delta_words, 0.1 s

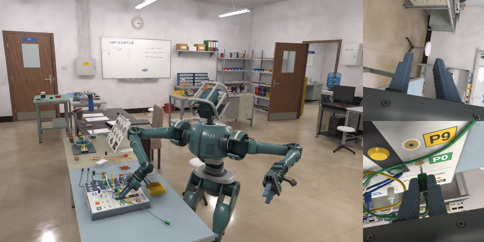R -317 764 1377, -64 70 -31, 43 0 -90, 12. L 401 613 1112, -52 36 -78, -40 -90 -14, 30. Base. Camera 846, 1 23 97, 100 -2 0

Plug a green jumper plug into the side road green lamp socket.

R down 4 close 12 L right 0 B500500500
